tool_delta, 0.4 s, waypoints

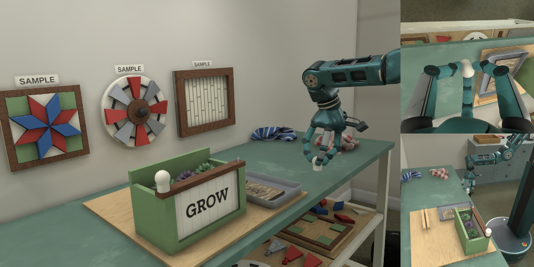R 326 274 826, -27 96 -5, -94 -27 -20, 23, tips 0 -20 152, 17 10 152, -18 10 152. Base. Camera 361, -1 21 98, 100 7 0

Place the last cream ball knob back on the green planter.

R522580479500521424485t500508496i491494495m510493495 B500500500
